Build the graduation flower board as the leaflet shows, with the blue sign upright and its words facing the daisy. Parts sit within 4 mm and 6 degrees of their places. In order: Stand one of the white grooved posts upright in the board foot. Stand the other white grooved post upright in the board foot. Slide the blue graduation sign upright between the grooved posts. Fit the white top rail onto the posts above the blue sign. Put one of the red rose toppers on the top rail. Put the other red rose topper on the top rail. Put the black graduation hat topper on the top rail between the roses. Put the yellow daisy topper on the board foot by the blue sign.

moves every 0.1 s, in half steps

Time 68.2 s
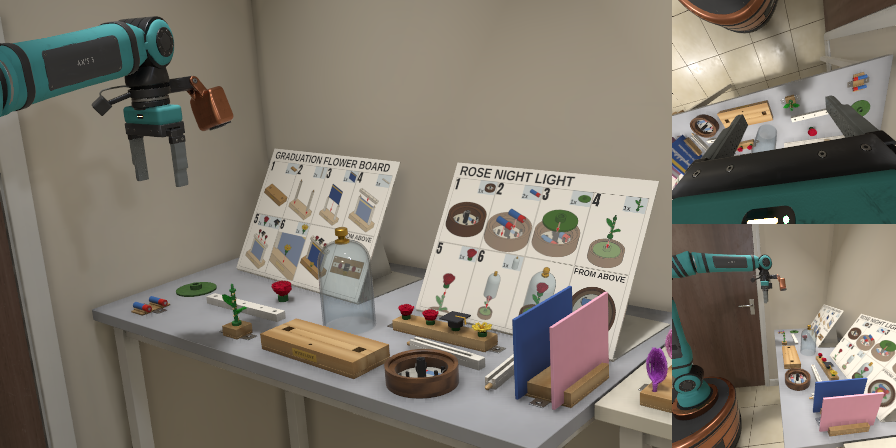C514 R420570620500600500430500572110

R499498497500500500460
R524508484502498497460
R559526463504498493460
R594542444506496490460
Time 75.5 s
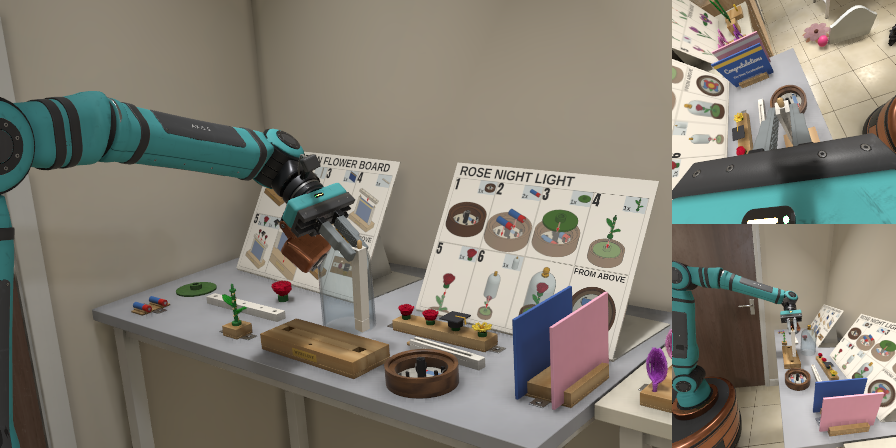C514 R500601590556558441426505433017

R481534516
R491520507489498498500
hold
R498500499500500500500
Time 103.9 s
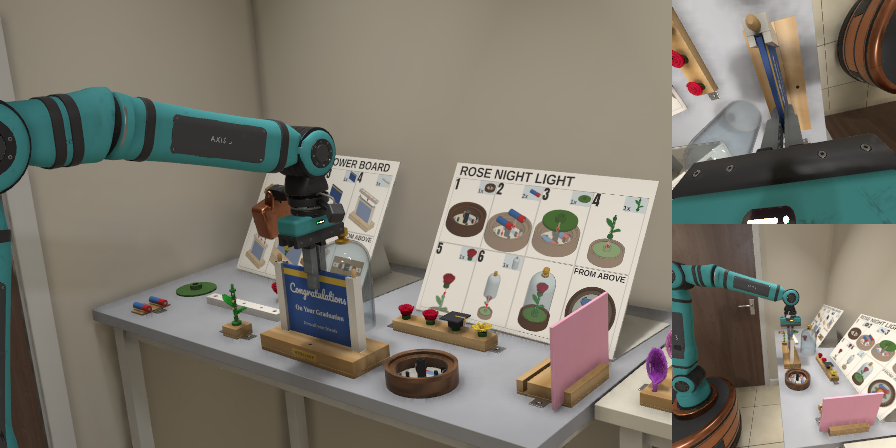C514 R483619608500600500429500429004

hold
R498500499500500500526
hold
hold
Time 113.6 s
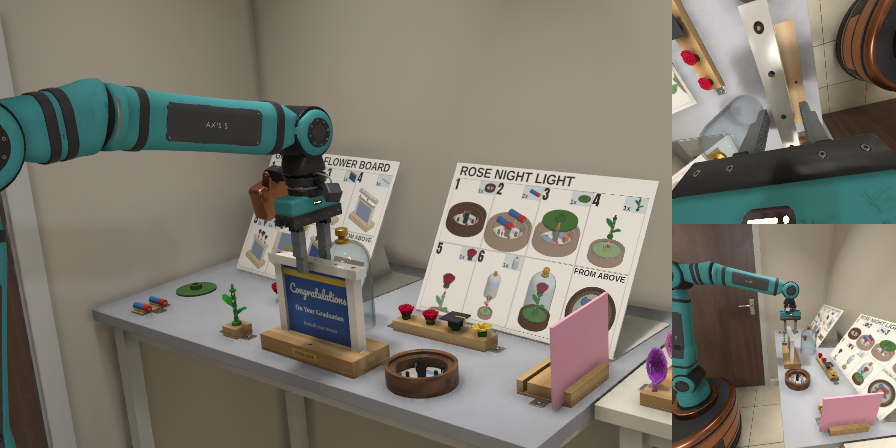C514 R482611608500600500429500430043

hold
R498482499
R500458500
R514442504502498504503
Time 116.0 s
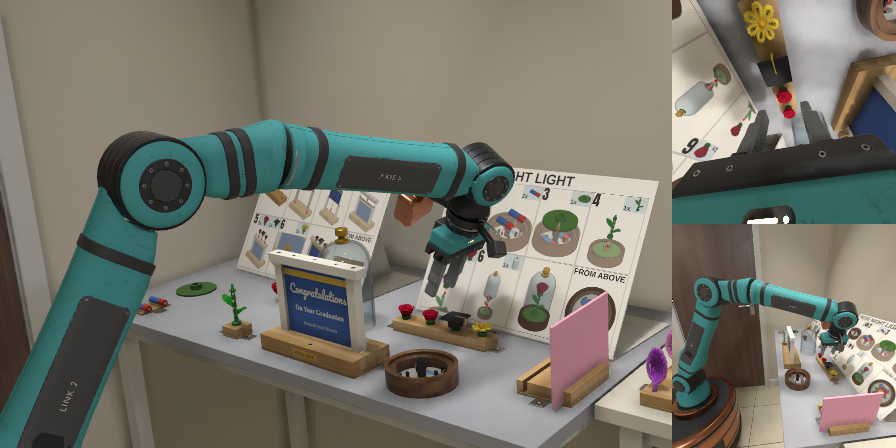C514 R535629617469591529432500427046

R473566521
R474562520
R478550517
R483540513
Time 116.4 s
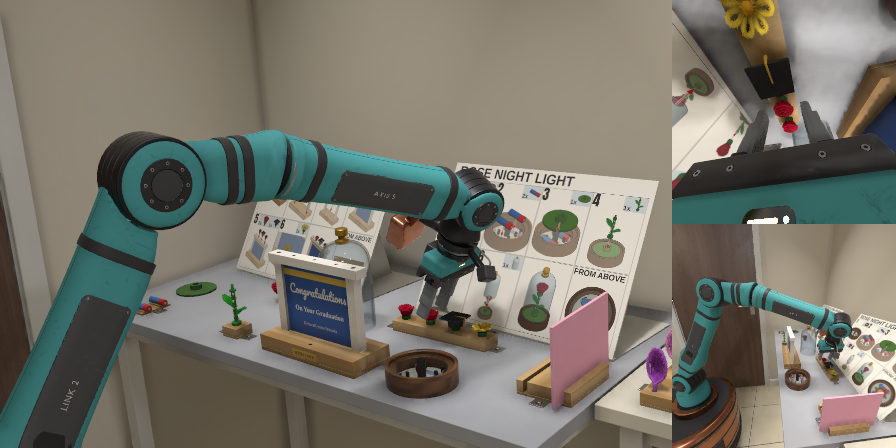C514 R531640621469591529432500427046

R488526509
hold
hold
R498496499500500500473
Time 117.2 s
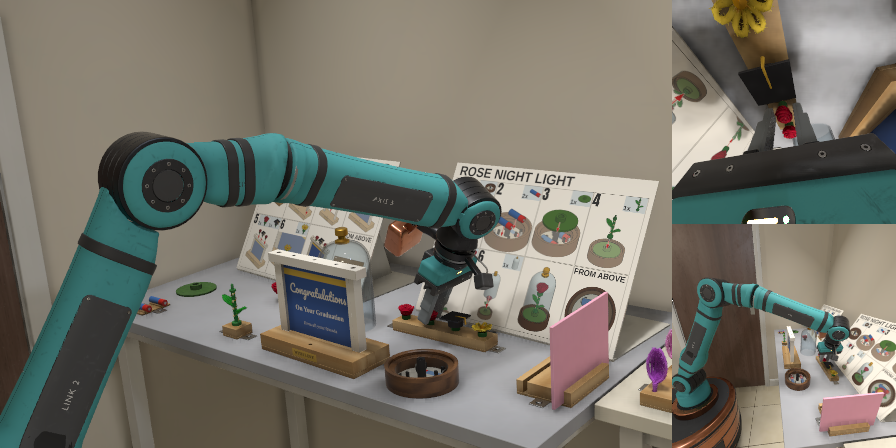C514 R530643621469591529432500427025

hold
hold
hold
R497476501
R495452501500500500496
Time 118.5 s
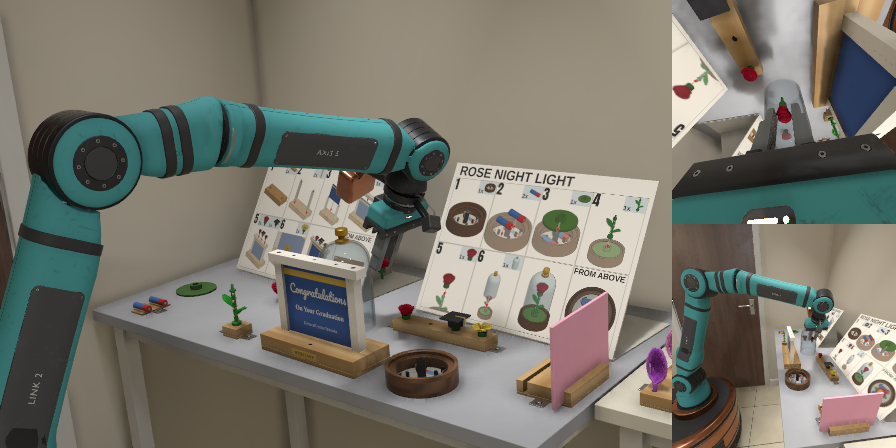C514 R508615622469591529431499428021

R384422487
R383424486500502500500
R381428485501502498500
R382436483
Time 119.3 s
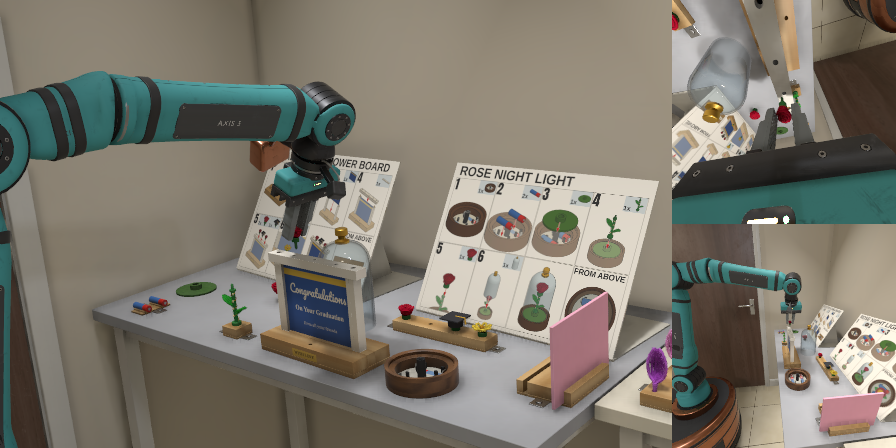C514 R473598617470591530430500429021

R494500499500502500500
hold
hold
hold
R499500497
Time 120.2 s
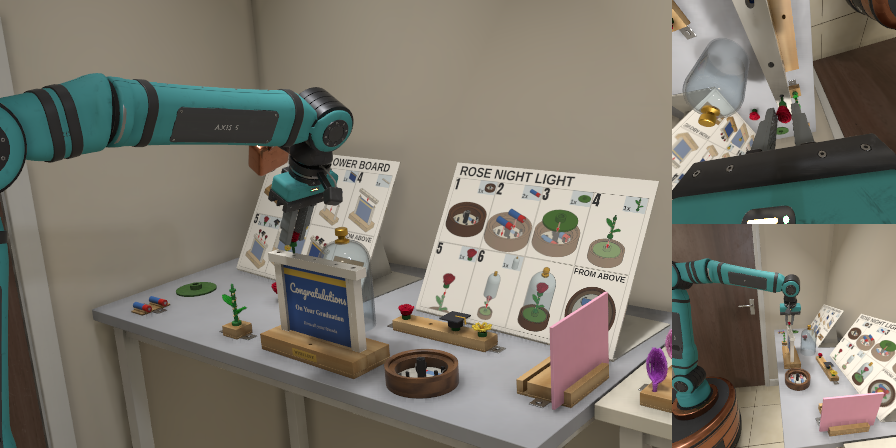C514 R473600617470590531428500430021

R498516499
R498516499
R498516499
R498512499
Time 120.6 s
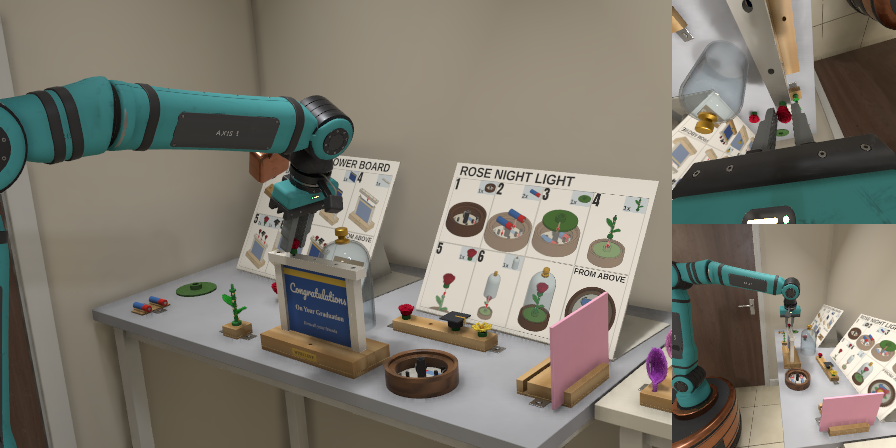C514 R473603617470590531428500430021

hold
hold
R499500497500500500525
hold
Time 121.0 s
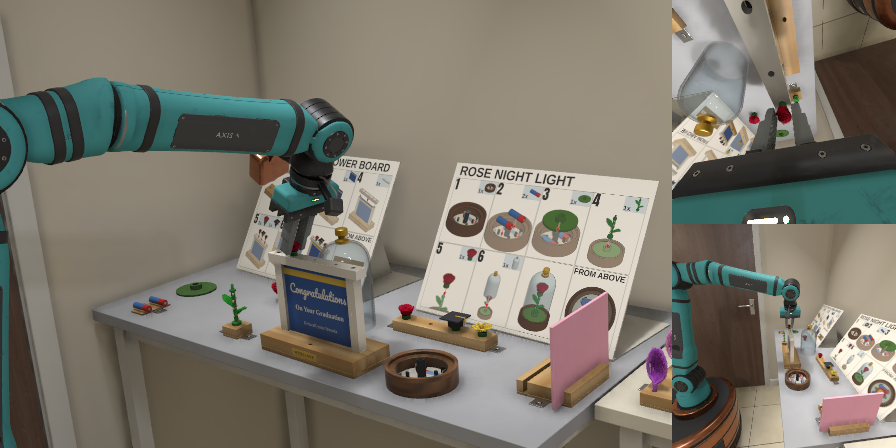C514 R473604617470590531428500430031

hold
hold
R499492497
R508472491
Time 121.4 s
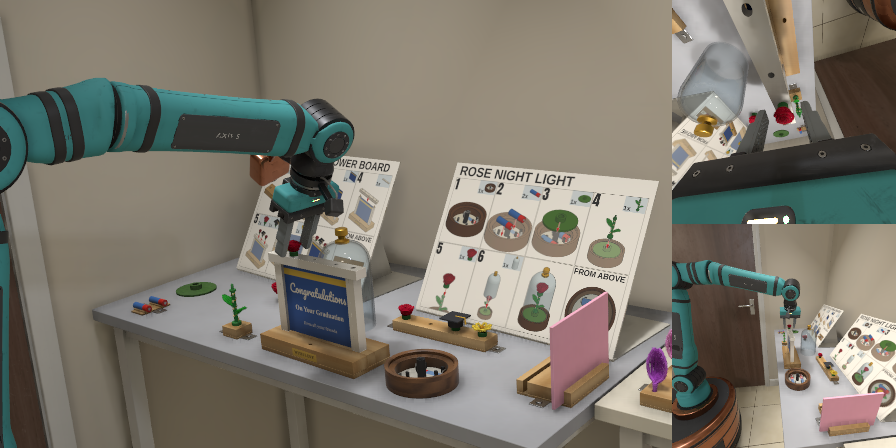C514 R473604617470590531428500430046

R521450485
R550448486500510500500
R582466495500520500500
R604510506500530500500
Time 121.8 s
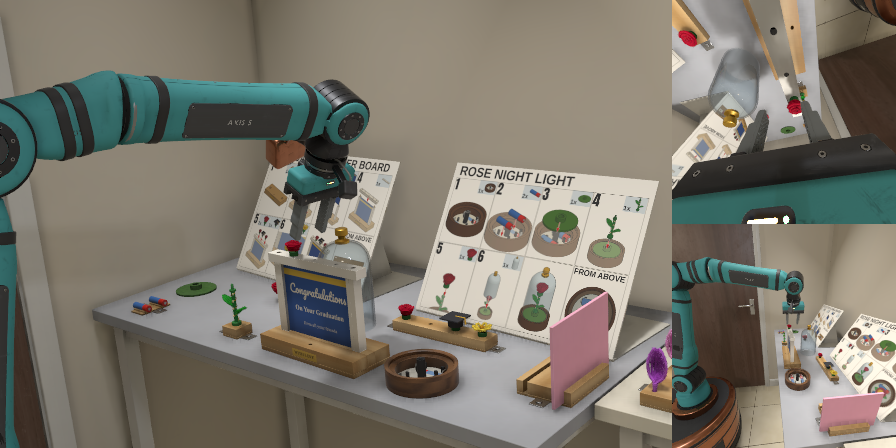C514 R483597616472590533424500435046

R613546514502534501500
R609576516502536501500
R606588514504534500500
R602594517503534499500
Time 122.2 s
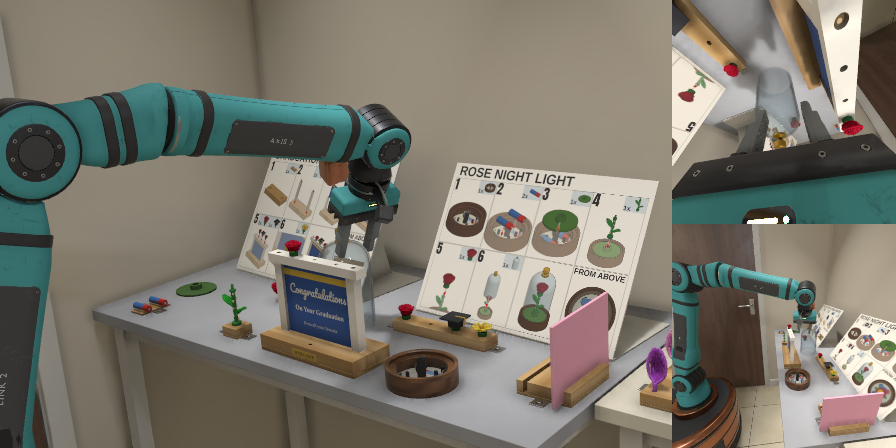C514 R502610618478589539412499452046

R604592520501532498500
R607588527497532498500
R604578532495528497500
R573554525496520495500
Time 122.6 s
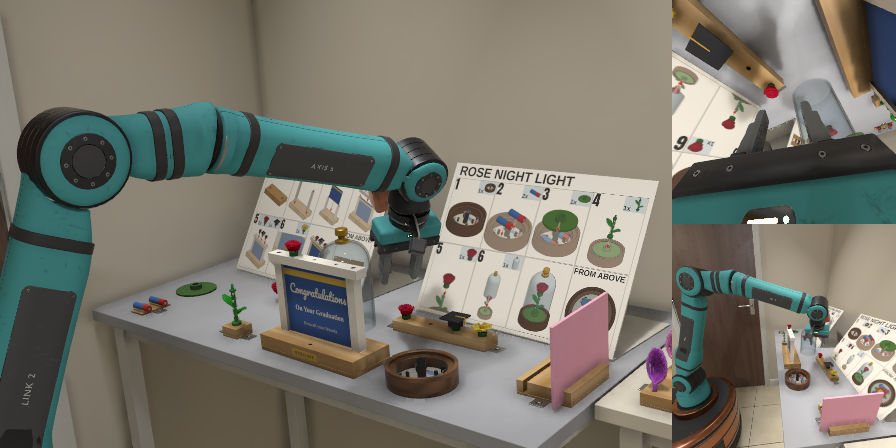C514 R520625623485590541405499468046

R537526513498510496500
hold
hold
R497498501
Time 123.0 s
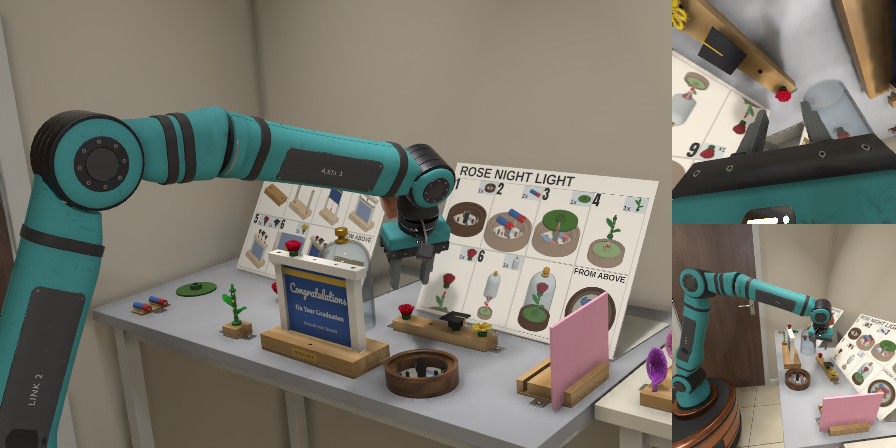C514 R523626624488591540404500471046

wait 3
R497496501
hold
hold
R495528513
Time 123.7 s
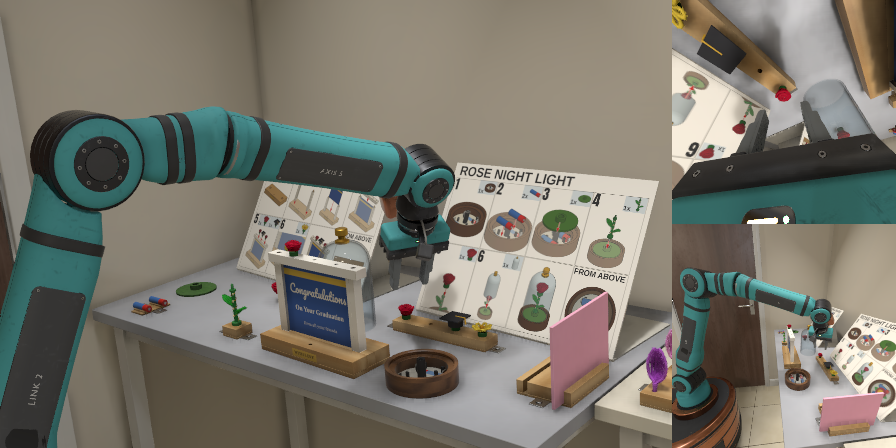C514 R523627624488591540404500471046

R489556526
R488570532
R489562531
R491550523
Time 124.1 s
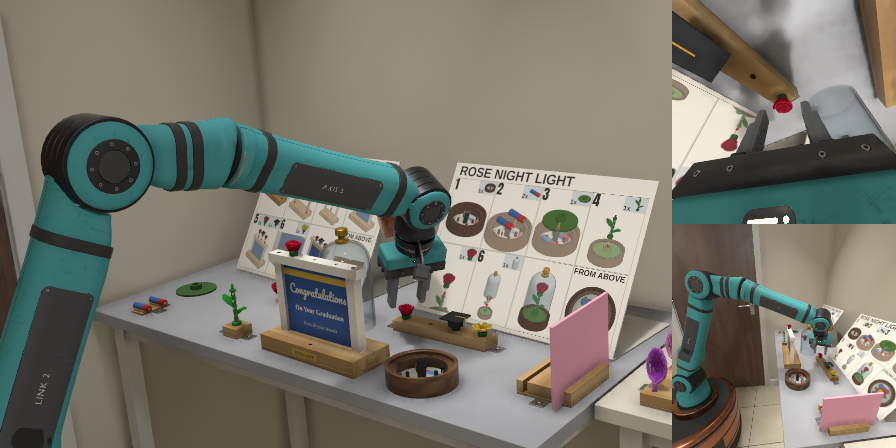C514 R521638629488591540404500471046

R491540518
R494524510
hold
R497502501
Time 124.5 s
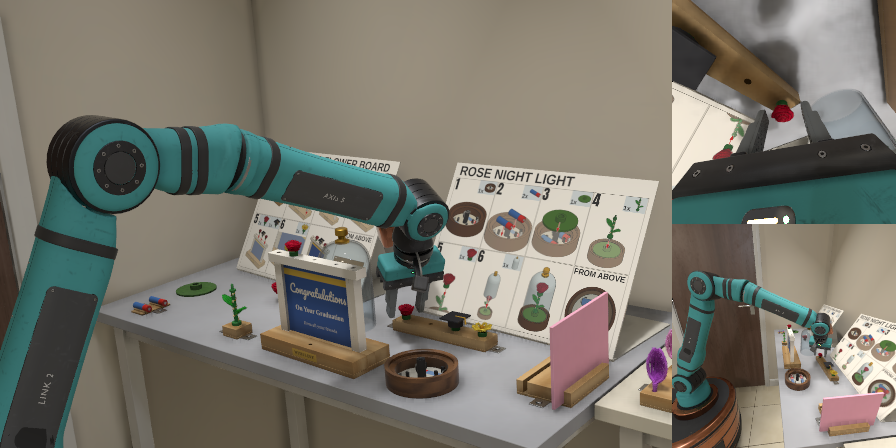C514 R520642631488591540404500471046

R497498501500500500472
hold
hold
hold
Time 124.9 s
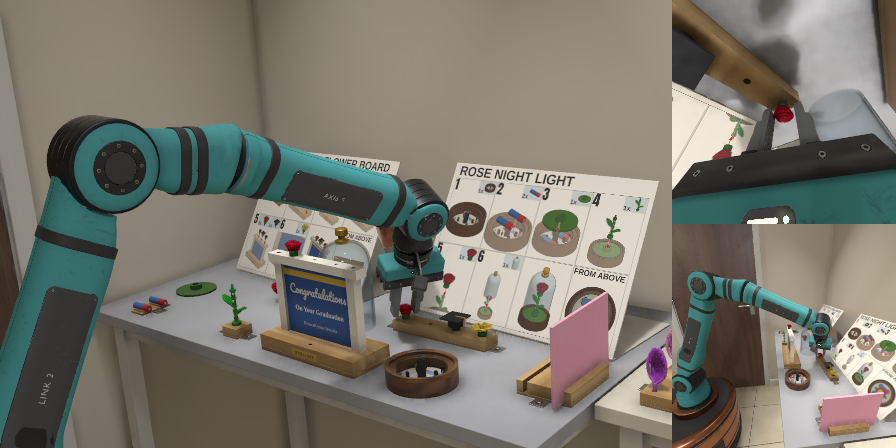C514 R520642631488591540404500471028

hold
hold
hold
hold
hold
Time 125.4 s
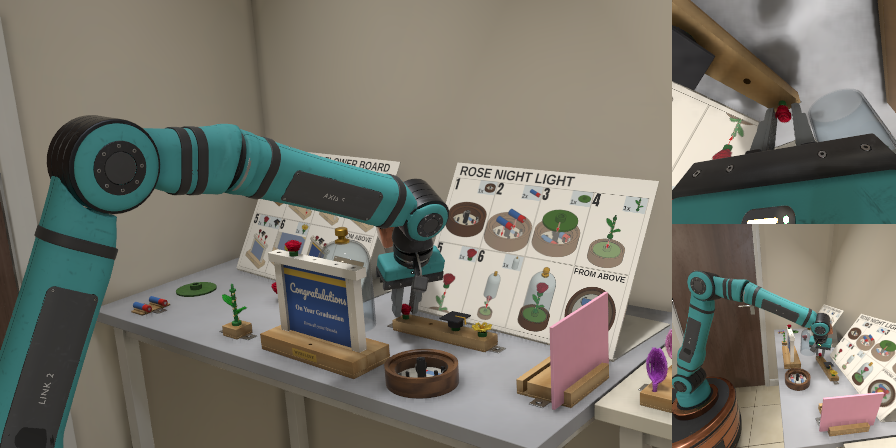C514 R520642631488591540404500471022

R498476499
R497452498500500500505
R491426492
R481414482
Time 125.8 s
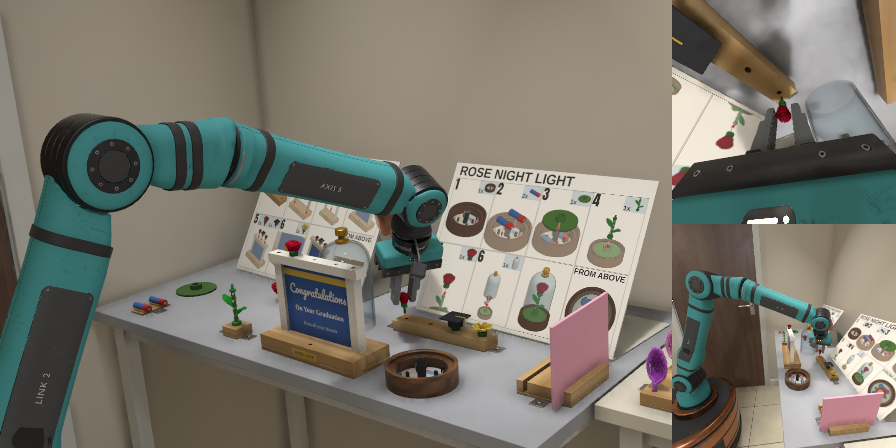C514 R520635631488591540404500471021

R466402463
R450398447500502500500
R440394436
R436396431500502500500
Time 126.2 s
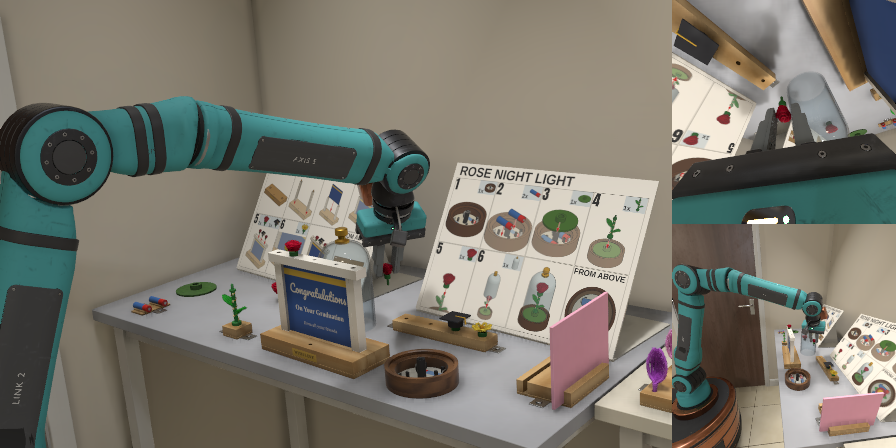C514 R512617622488591541404500472021

R433400429500502500500
R430404426
R425410423
R423420422499502502500
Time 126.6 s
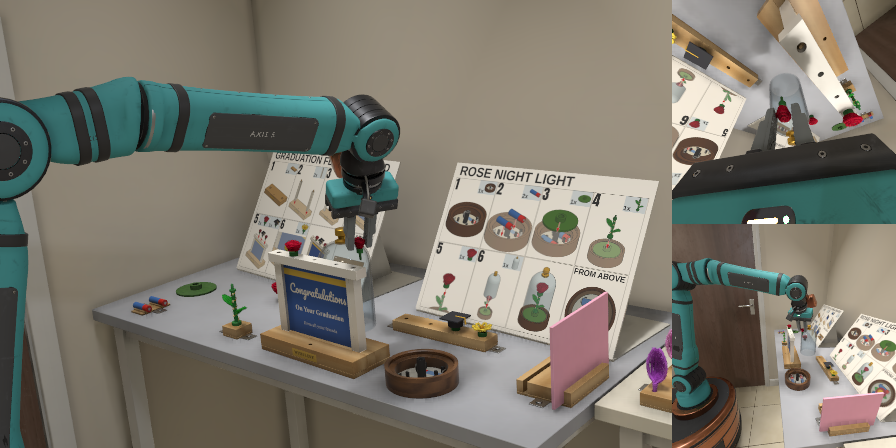C514 R500601609489591541404500473021

R431452428
R444482441
R466502463
R482504483
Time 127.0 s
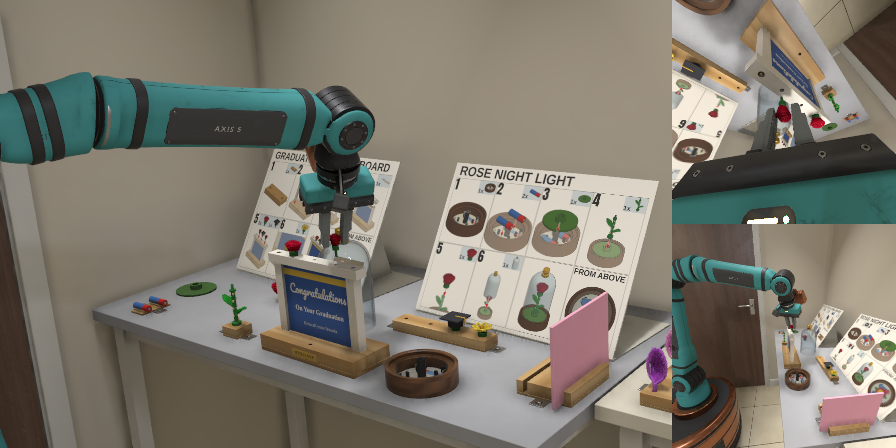C514 R491598600488591541404500474021

hold
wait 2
R498500499498502499500
R497504498497504501500
R497510498
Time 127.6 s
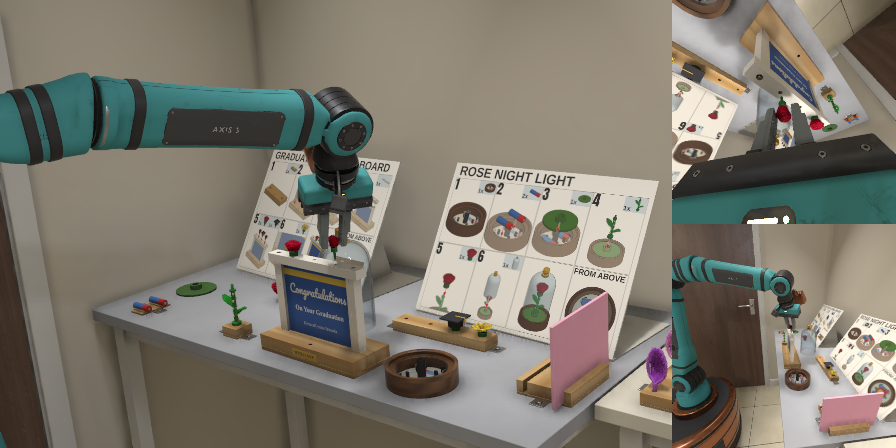C514 R491599600489591540403499474021

R498514496
R499516497
R498518499
R498518499
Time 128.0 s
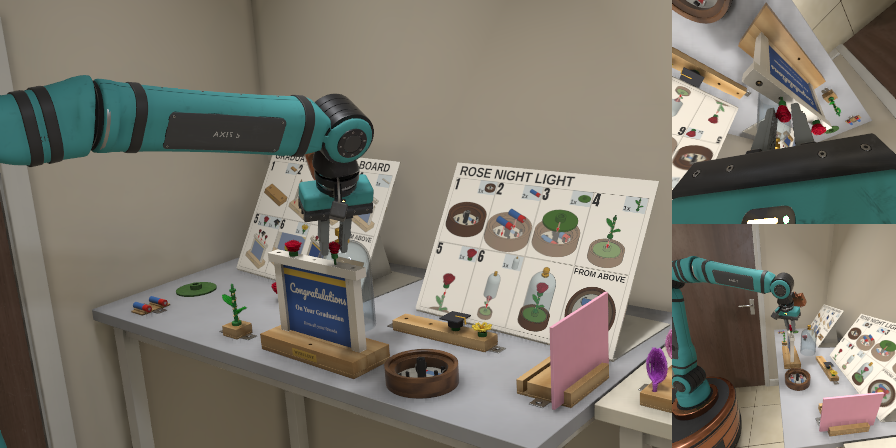C514 R491602599489591540403499475021

R498516499
R498510499
hold
hold
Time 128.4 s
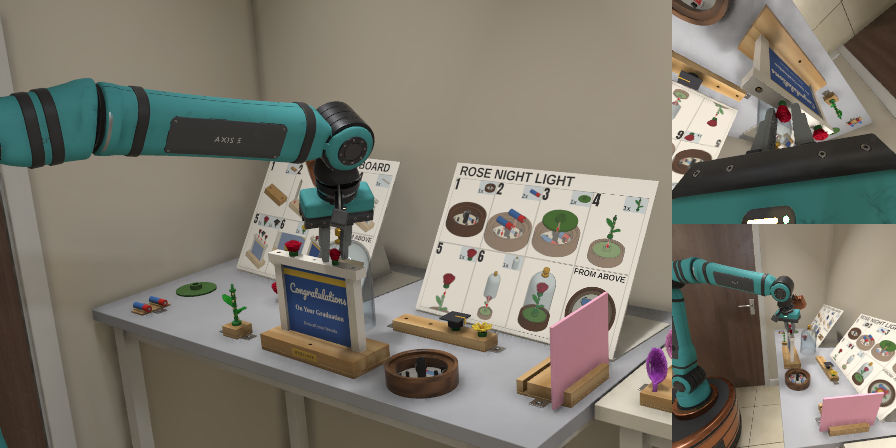C514 R491604599489591540403499475021

hold
R498498499498500499525
hold
hold
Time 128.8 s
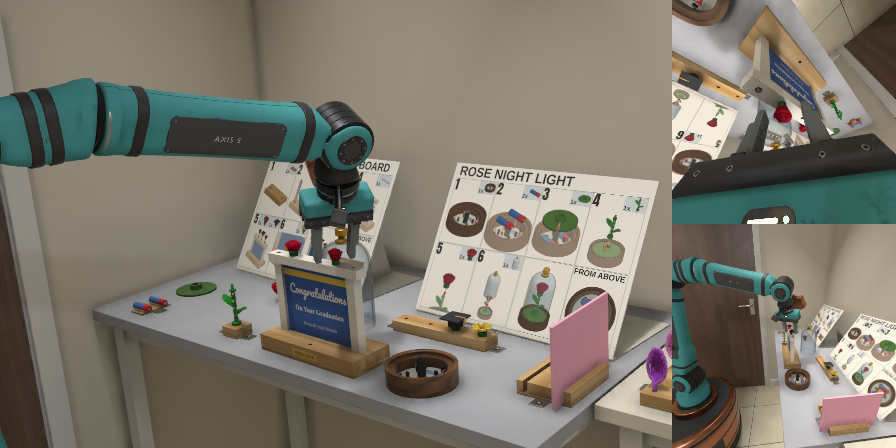C514 R491604599489591539403499475046

hold
R499486495
R502462485
R516442481500496500510
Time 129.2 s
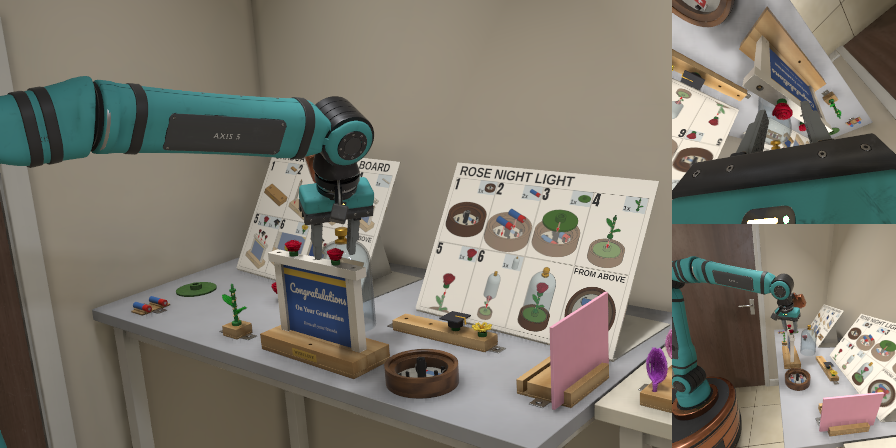C514 R491601598489591539403499475047

R538434488496492500500
R565456504490484497500
R587492522484476492500
R600526532479468488500
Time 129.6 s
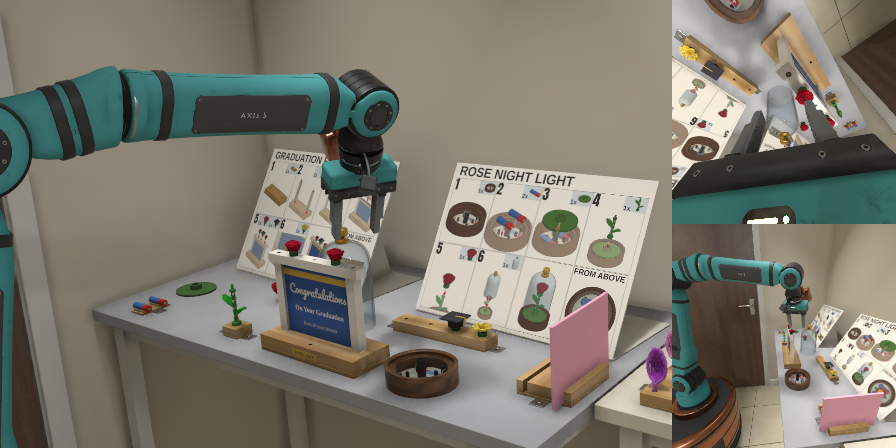C514 R503595599488594532406500465056

R602552536476464486500
R602564533475464483500
R598572531477464484500
R595574531478464482500
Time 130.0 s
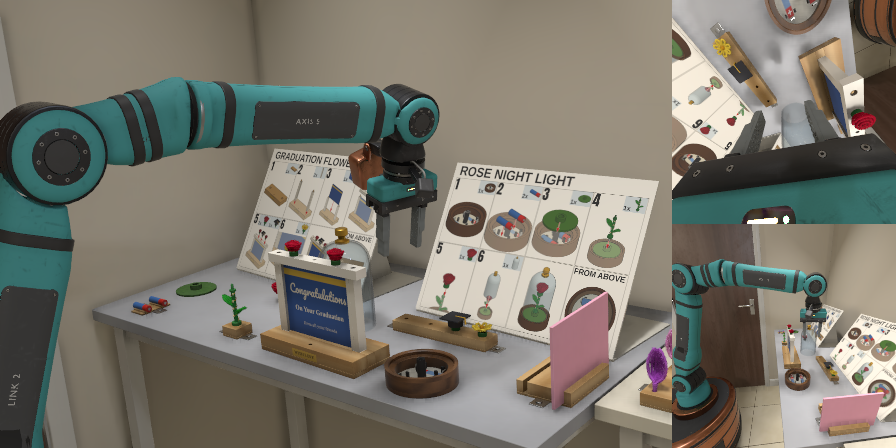C514 R521606605491598516416501446056

R594578530479466485500
R593580532479468485500
R591582531480468486500
R573568525484474488500
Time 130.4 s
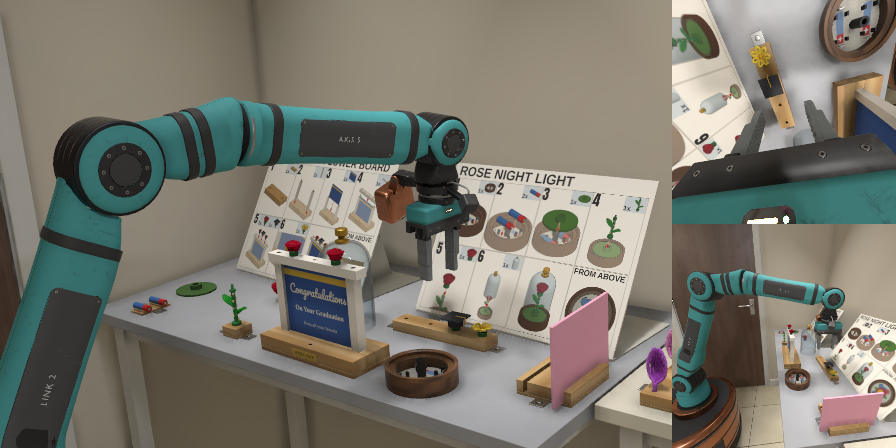C514 R537621610497600503429500430056

R543540514
R516512505
hold
hold
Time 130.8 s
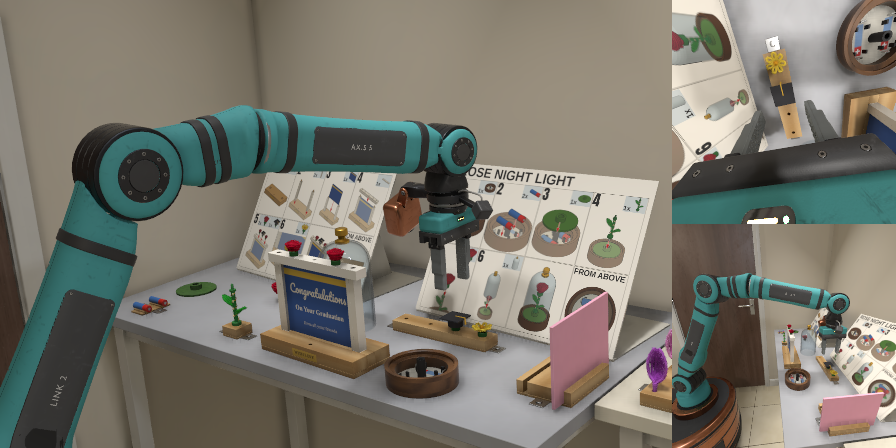C514 R541624611500600500432500427056

hold
R497532501
R497562501
R497578501
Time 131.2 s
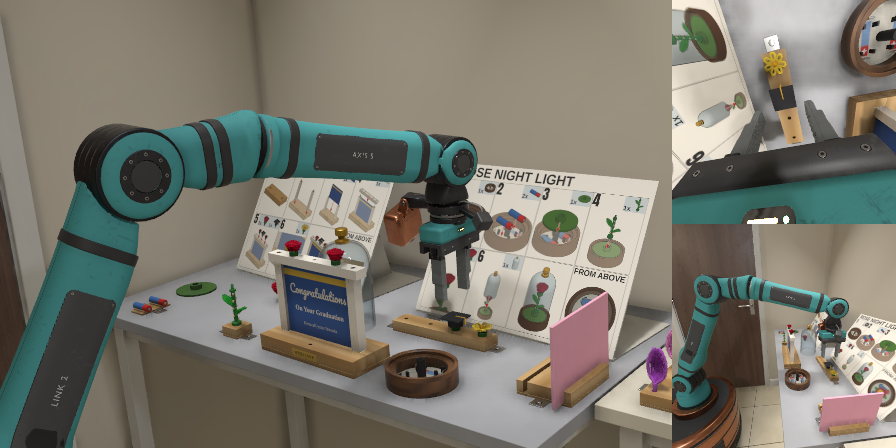C514 R541630612500600500432500427056

R500568500
R498554499
R498544499
R497528501
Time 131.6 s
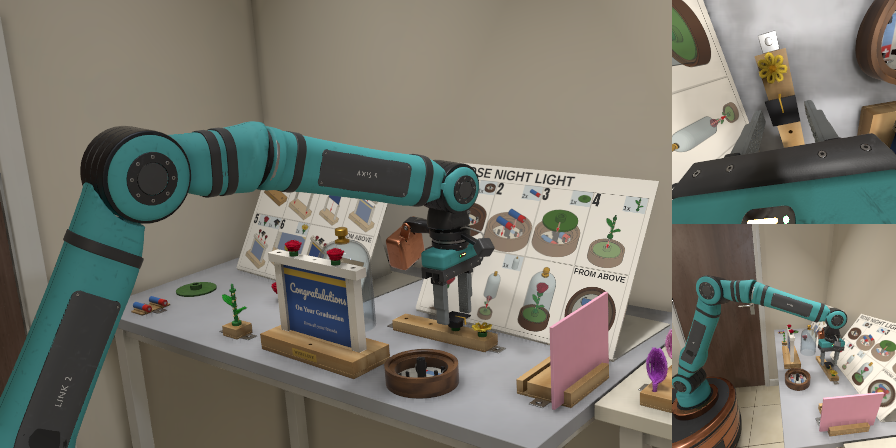C514 R541640612500600500432500427056

R497512501
hold
R498498499500500500466
hold
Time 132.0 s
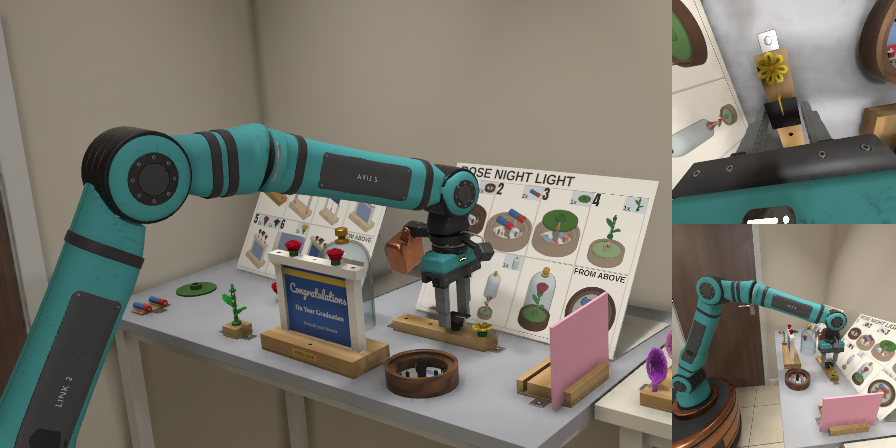C514 R541642612500600500432500427039

hold
hold
hold
hold
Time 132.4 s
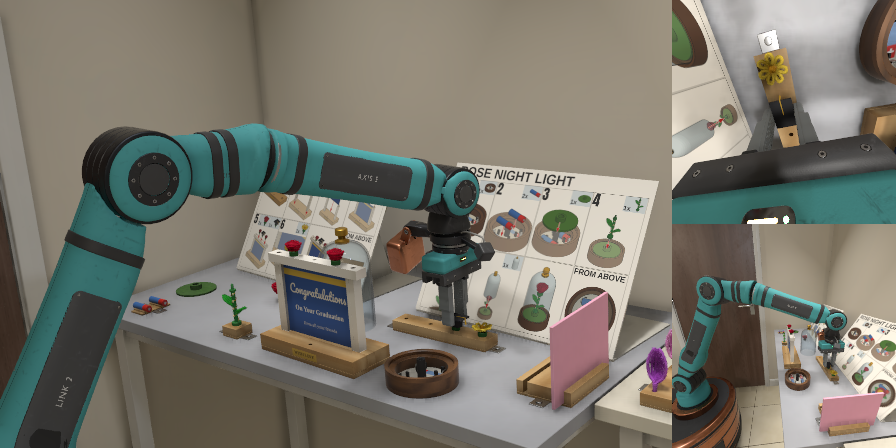C514 R541642612500600500432500427027

hold
hold
R498474499
R494450499
R479426499502502501500
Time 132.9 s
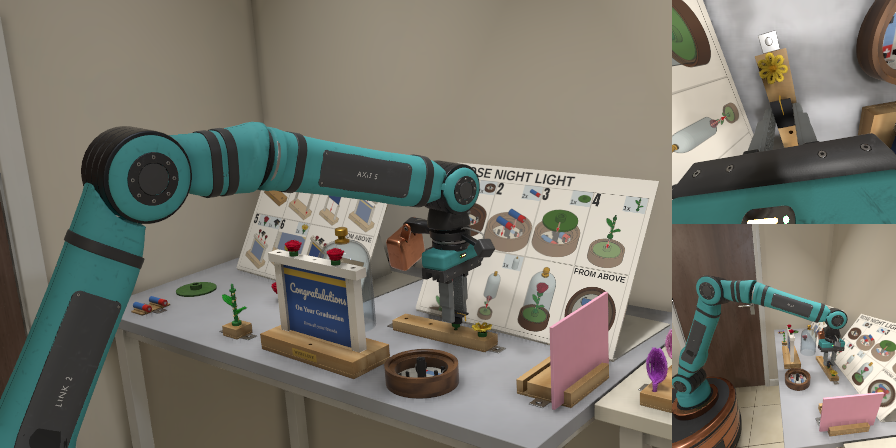C514 R541639612500600500432500427026

R459416499502506501500
R431410498503510502500
R406408497504512505500
R393404496504510505500
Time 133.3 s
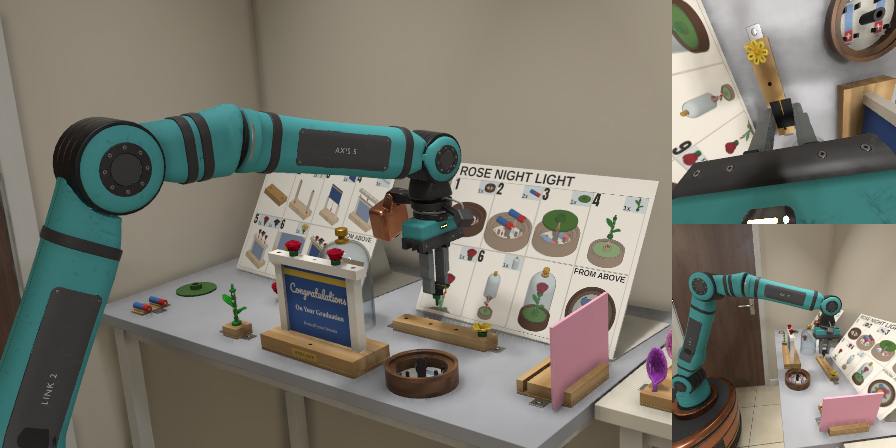C514 R531624611499600502428500430026

R391402495
R394400495500500500500
R395398493498496499500
R392402494497494498500
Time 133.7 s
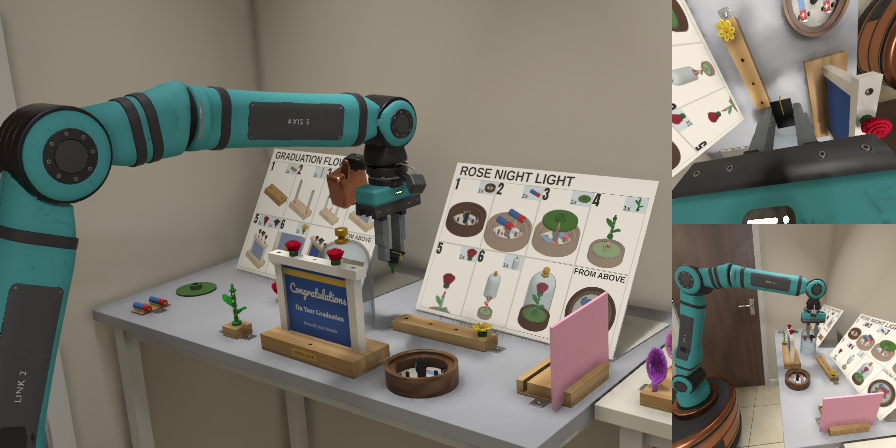C514 R513607611498600503427500431026

R387412491495494497500
R378434490
R374458488
R390490490
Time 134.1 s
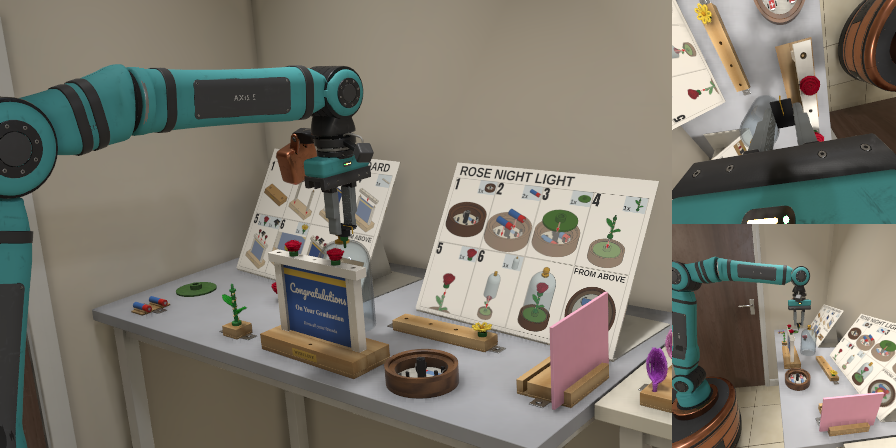C514 R493595609500600500429500430026

R416512492
R452518495
hold
hold
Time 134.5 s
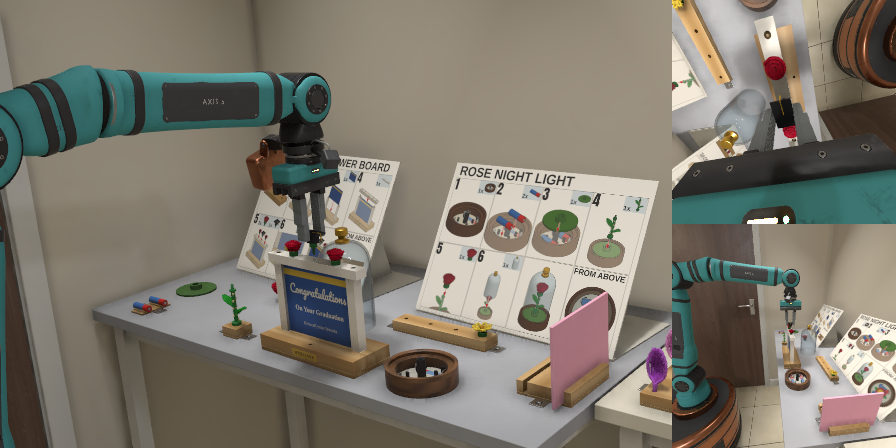C514 R482598608500600500429500429026

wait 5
R499496497
hold
hold
hold
R499502497
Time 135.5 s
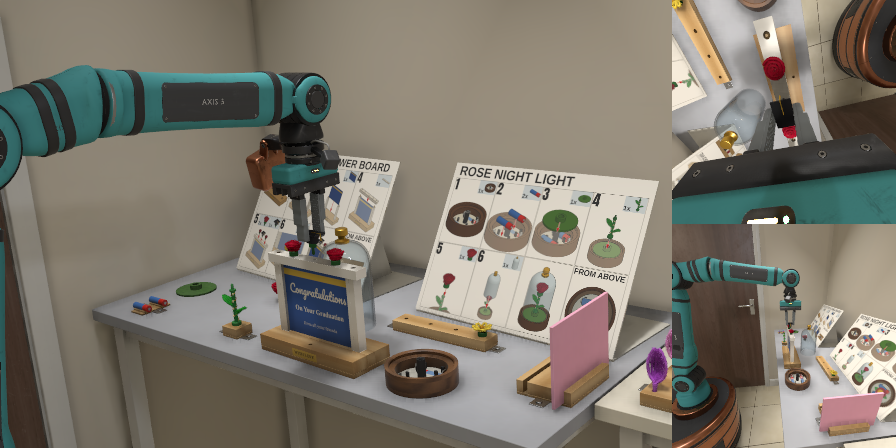C514 R482597608499600500429500430026

R501504498
R501510498501500498500
R498514499
R498516499
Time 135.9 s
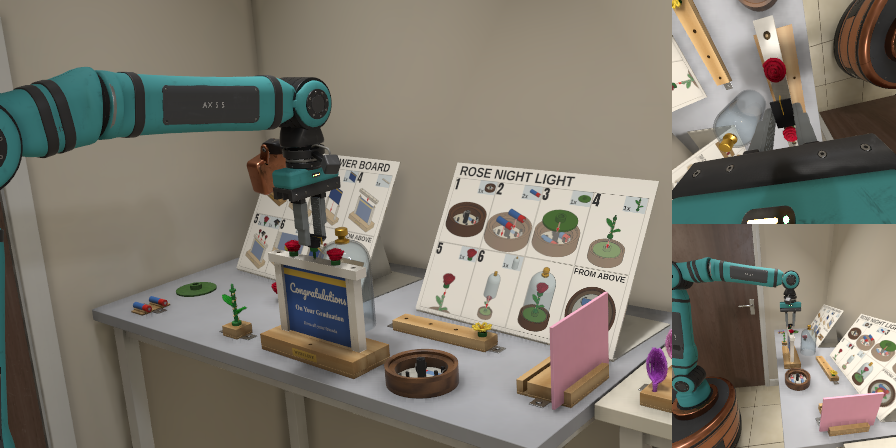C514 R482599608500600501429500430026

R498518499
R498518499
R498516499
R498510499
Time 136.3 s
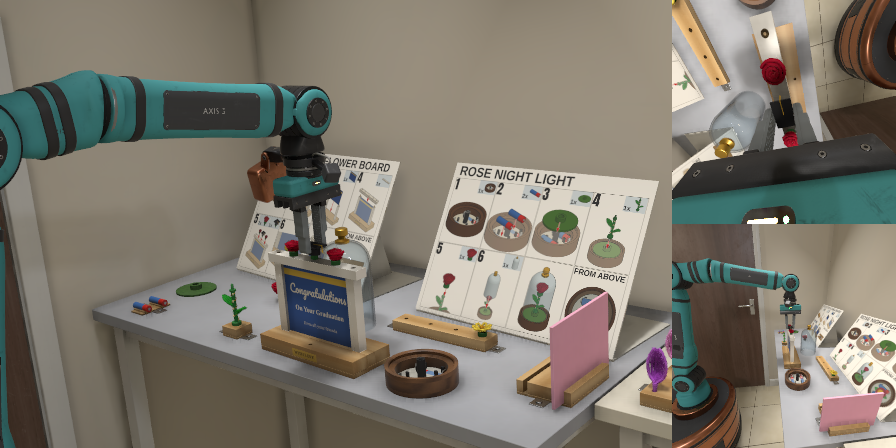C514 R482603608500600501429500430026

hold
R499500497
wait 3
R498500499500500500530
hold
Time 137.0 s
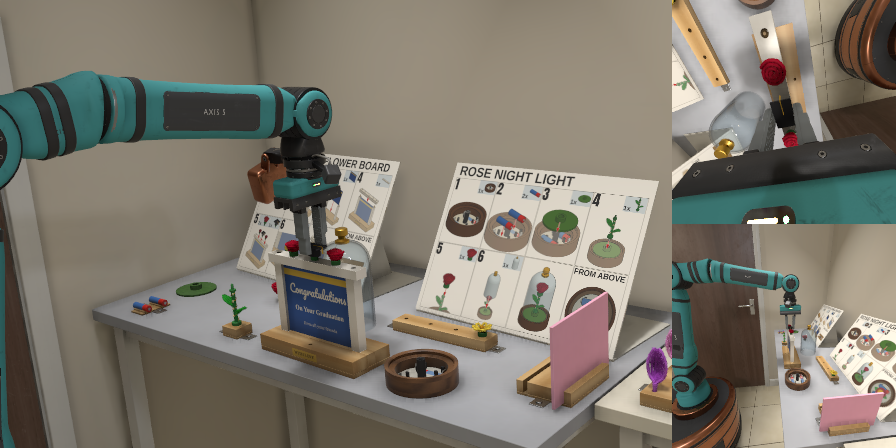C514 R482603608500600501429500430031

hold
hold
R498482499
R498458499
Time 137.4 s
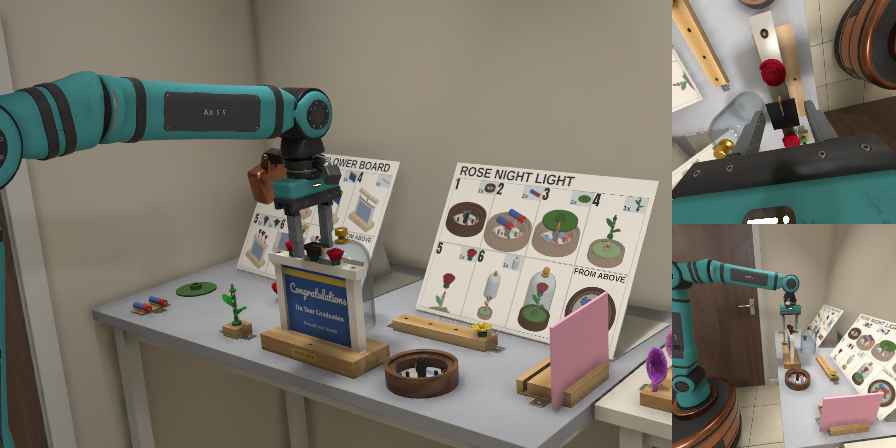C514 R482603608500600501429500430056

R514440497501498498490
R543436495504496493500
R577454492505490487500
R607478489505482480500
